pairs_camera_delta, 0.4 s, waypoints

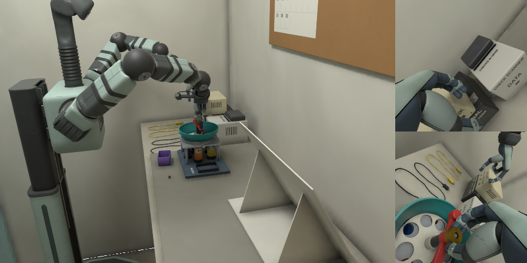R 4 -47 1370, 4 94 35, -1 -35 94, 18, tips 11 23 104, 20 55 105, 5 53 104, -8 34 51. L -9 -155 1637, 5 93 35, -98 11 -14, 45, tips 12 -10 105, 20 -68 105, 6 -68 105, -9 -34 55. Base. Camera 620, -5 -94 -35

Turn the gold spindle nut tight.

R: position x=+0 y=-1 z=+1 rotation rx=+2.3 ry=+44.0 rz=+16.0 grip=-14 thumb thumb_x=+4 thumb_y=+14 thumb_z=-4 index index_x=-1 index_y=-8 index_z=-2 middle middle_x=+0 middle_y=-5 middle_z=-2 ring ring_x=+0 ring_y=+0 ring_z=-3 | L: position x=+0 y=+0 z=+1 rotation rx=-0.1 ry=+0.1 rz=-0.2 grip=+1 thumb thumb_x=+0 thumb_y=+0 thumb_z=+0 index index_x=+0 index_y=+0 index_z=+0 middle middle_x=+0 middle_y=+0 middle_z=+0 ring ring_x=+0 ring_y=+0 ring_z=-1 | base forward=+0 left=-1 turn_left=+0.0
